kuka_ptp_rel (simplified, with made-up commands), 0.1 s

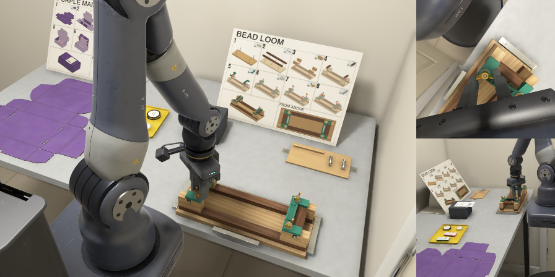R joints 23 19 132 0 29 -166, 269 -89 96, 0 0 -100, 59 80 0, 29. Torso joints 539. Base. Camera -317 -341 789, 72 28 -64, 38 -92 2

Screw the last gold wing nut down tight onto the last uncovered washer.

GRIP(39.9)
